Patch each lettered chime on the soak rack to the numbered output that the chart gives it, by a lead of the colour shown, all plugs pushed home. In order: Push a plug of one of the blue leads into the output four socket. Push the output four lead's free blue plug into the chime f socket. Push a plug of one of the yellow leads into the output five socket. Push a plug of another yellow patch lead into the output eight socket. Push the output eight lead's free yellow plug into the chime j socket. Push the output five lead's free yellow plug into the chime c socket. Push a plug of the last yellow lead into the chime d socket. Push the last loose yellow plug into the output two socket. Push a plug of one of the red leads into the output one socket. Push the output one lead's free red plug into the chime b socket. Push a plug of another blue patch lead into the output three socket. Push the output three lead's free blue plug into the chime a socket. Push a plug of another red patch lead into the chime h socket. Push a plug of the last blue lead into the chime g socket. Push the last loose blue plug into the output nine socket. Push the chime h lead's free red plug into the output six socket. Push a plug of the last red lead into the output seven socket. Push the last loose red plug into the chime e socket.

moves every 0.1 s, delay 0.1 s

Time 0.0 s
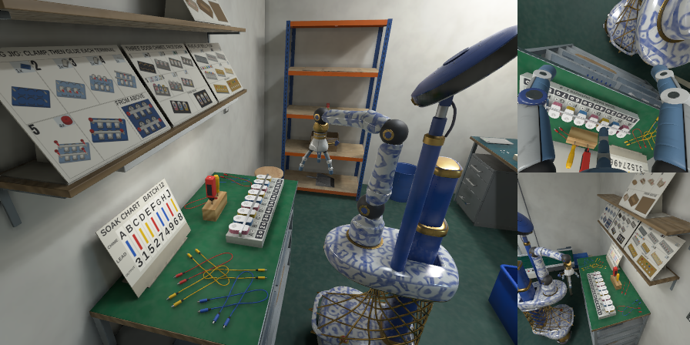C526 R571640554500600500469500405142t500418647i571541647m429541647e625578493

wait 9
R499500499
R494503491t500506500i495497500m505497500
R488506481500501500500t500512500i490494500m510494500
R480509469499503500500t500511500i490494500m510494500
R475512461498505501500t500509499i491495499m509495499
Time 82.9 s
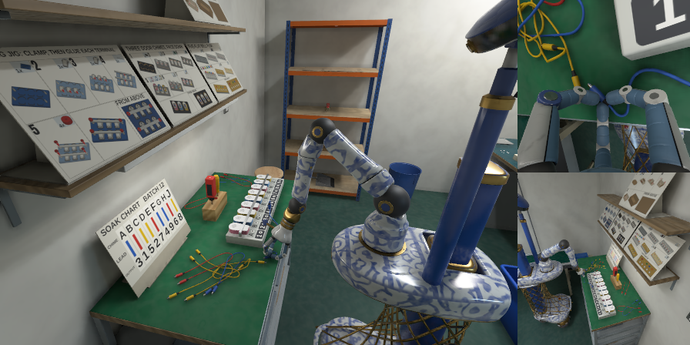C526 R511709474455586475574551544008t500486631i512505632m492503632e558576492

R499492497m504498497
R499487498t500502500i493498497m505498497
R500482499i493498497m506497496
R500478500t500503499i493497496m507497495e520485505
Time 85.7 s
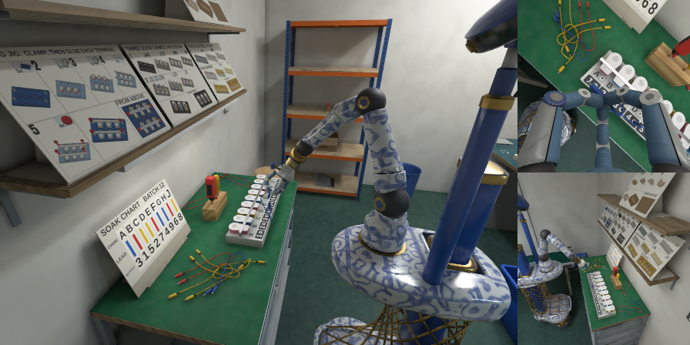C526 R512651514441579482485510598002t500491630i510503633m493502633e594549483

R501495541518481509500
R501497540518481509500
R501499541519481509500
R502501541520482508500
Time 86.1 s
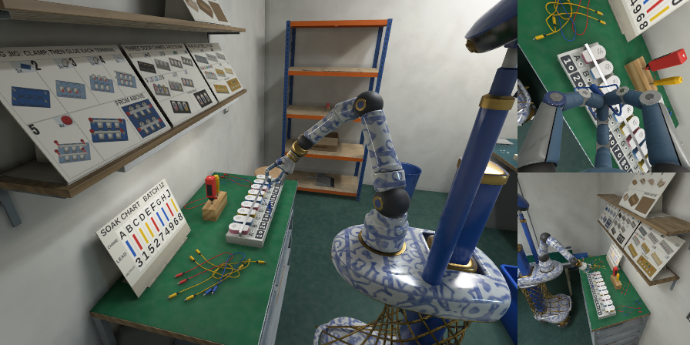C526 R513649531436575485458482589002t500491630i510503633m493502633e596554493

R502503541520482508500
R501505541520482508500
R501507540520482508500
R501509540521483507500
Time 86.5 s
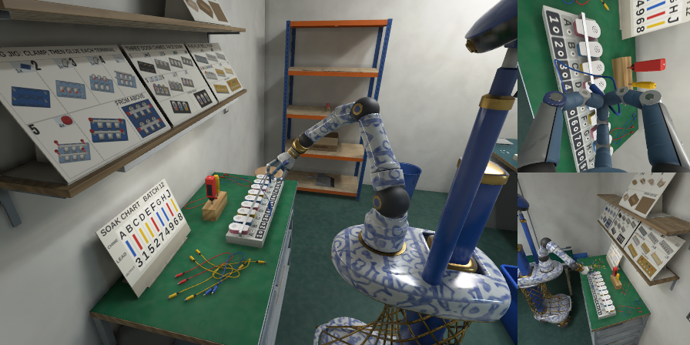C526 R513650549431572488440454566002t500491630i510503633m493502633e598562504

R502512539521483507500
R501515538521483507500
R501518537521484507500
R501522534522484507500
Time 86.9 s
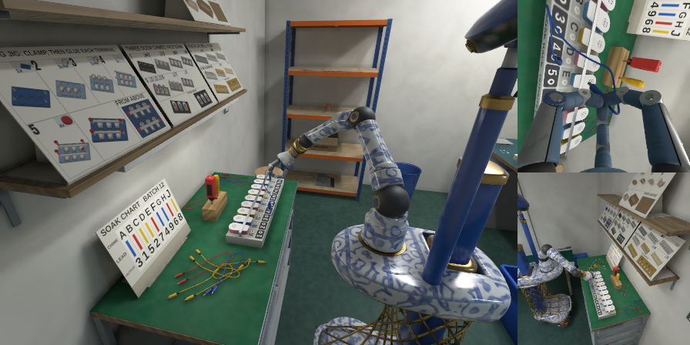C526 R514656565427568490433433532002t500491630i510503633m493502633e601574515

R501526532522484507500
R501532530520486506500
R501538528518488505500
R501541522513492504500
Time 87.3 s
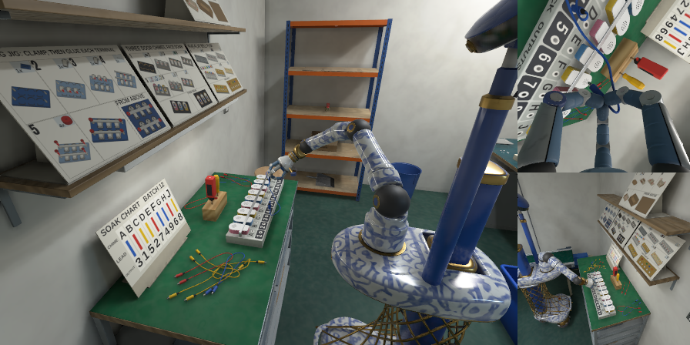C526 R514667578423564493436423496002t500491630i510503633m493502633e602592524

R500542517509495503500
R500535510
R499525504
R500514501
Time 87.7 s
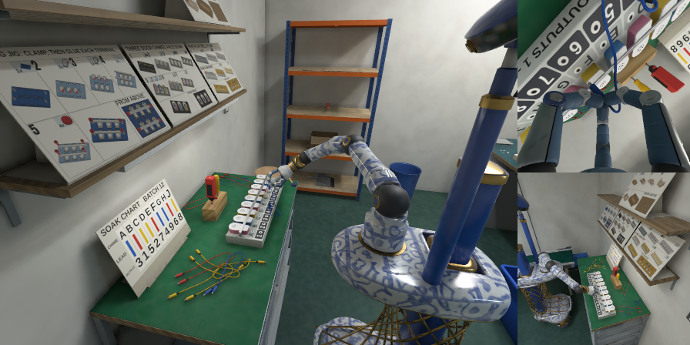C526 R514683584422562494440422483002t500491630i510503633m493502633e601605528

R500507500
R500502500
hold
hold
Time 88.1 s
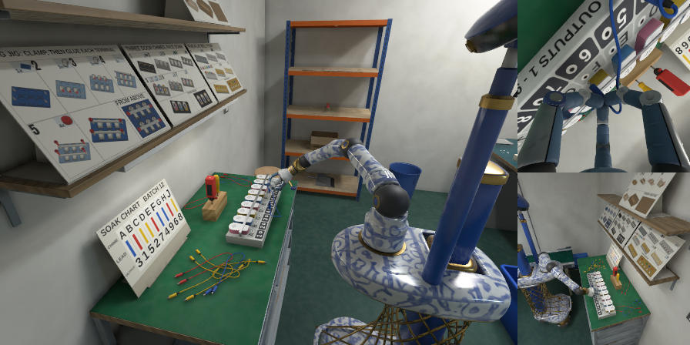C526 R514686585422562494439422484002t500491630i510503633m493502633e601607528

hold
hold
R498504501499501501500
R496509502498502502500
R496510502
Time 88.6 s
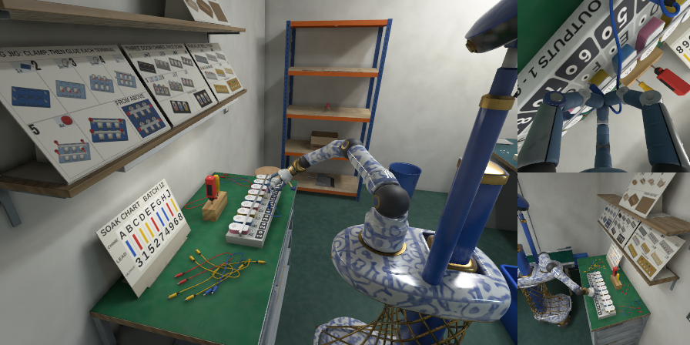C526 R514687585421561495440421486002t500491630i510503633m493502633e601609529

R496507501
R496504501
R496504501
R496503502
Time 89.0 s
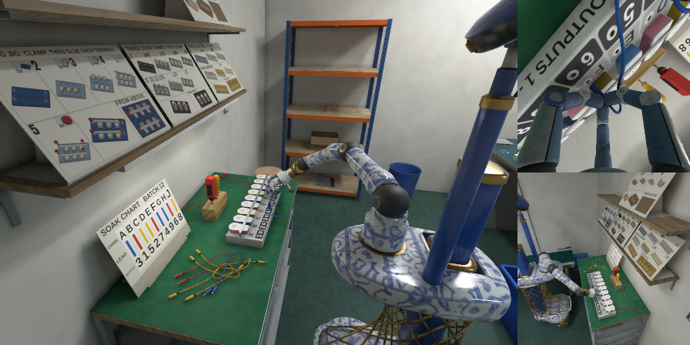C526 R512690586421561495440421486002t500491630i510503633m493502633e599612529

R497503502
R497503502
R498503501
R499503500
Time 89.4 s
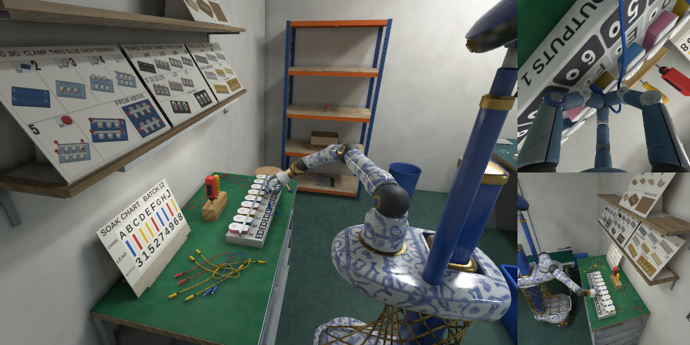C526 R511690586421561495440421486001t500491630i510504633m493502633e598613529

R500503500500500498500
R501503500500500496500
R502503499501500495500
R502503499501500494500
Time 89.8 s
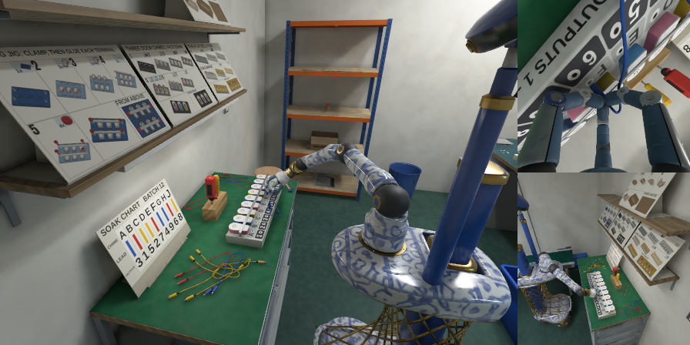C526 R511691586423564495437423486001t500492630i510504633m493503633e597612528

R501503499500500494500
R500503500500500495500
R500503500500500496500
R501503500
